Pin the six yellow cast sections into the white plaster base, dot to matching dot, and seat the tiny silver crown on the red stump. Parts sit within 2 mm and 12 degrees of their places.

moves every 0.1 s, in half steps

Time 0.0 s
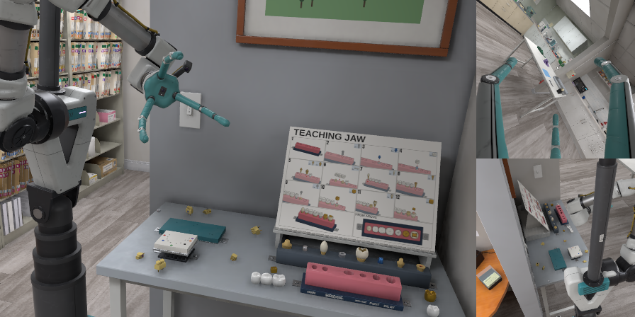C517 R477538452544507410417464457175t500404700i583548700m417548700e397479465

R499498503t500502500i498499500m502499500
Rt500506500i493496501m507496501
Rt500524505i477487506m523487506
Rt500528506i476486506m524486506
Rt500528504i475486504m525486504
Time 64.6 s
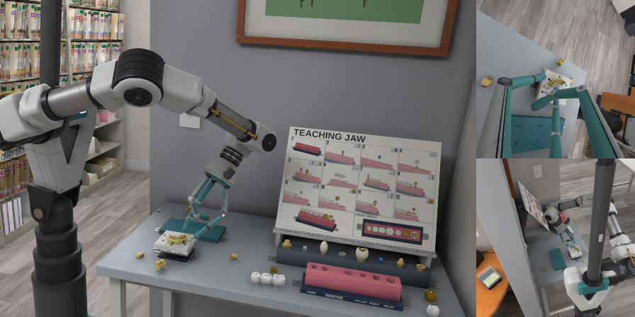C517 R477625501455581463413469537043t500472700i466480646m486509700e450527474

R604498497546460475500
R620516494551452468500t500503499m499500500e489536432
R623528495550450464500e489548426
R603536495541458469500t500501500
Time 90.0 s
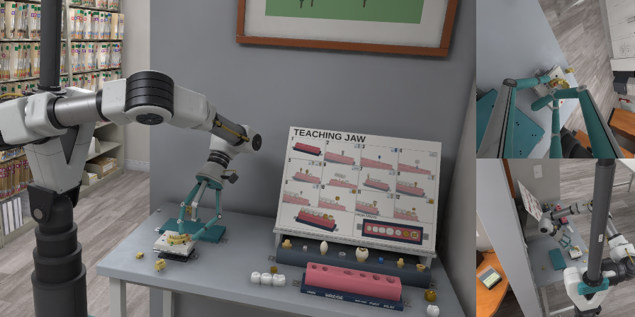C517 R475631504470576442411456489041t500478701i466480646m483510700e455538477

R503458512t500502499
R502454510t500504499e495470509
R501462508t500504499e492468512
R500474504
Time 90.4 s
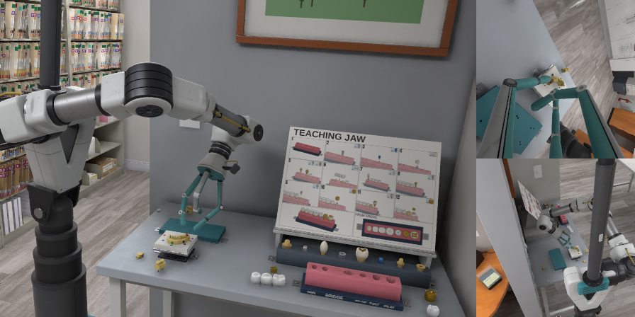C517 R476624506470576442411456489039t500481700i466480646m483510700e454533479

hold
hold
hold
hold
Ri500500501m499500500
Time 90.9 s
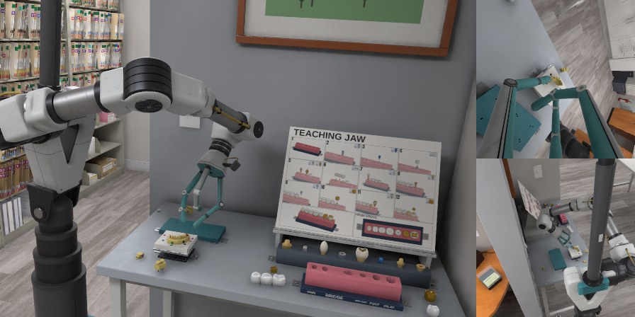C517 R476623506470576442411456489039t500482699i466480646m483510700e453532479

Rt500489503i509506516m490505503
Rt500464506i543525548m469518506
Rt500443503i580546555m449529502
Rt500444497i600558530m448530496
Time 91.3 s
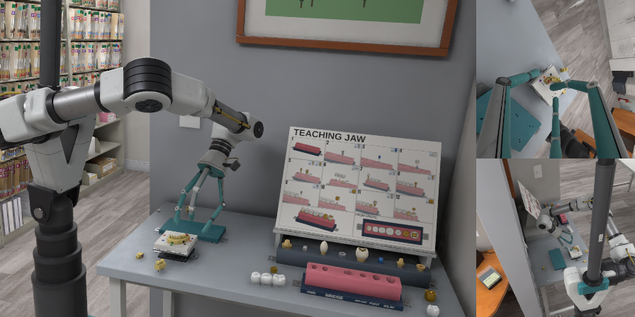C517 R476623506470576442411456489072t500442706i511506696m450529706e453532479

Rt500461494i571541503m467519494
Rt500482496i536521493m486508496
hold
Ri503502499
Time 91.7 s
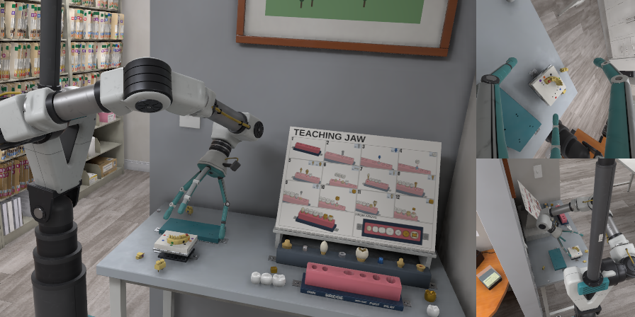C517 R476623506470576442411456489175t500404700i583548699m417548700e453532479

R497498503t500502500i497498500m502499500
R495500509503498501500t500508500i492495500m507496500
R491502515505494502500t500511500i490494500m510494500
R486504526511488504500t500511500i490494500m509495500
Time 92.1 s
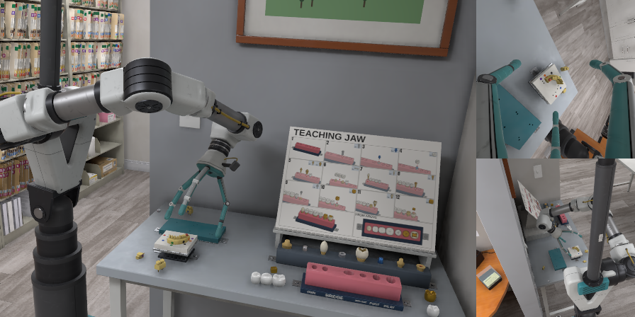C517 R475623507470577443412455486157t500414700i573542700m427542700e453532479

R482504537516480506500t500511500i490494500m509495500
R477506546521476508500t500511500i490494500m509495500
R474506549524474509500t500511500i490494500m509495500
R474508549524474509500t500511500i490494500m509495500
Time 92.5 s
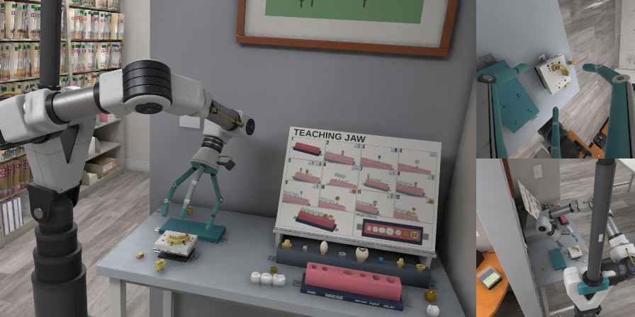C517 R472625515474582449417454469128t500430700i560534700m438536700e453532478

R474508549524474509500t500511500i490494500m509495500
R473508552524472509500t500511500i490494500m509495500
R472508550524472509500t500511500i490494500m509494500
R472508550523472507500t500511500i490494500m510494500
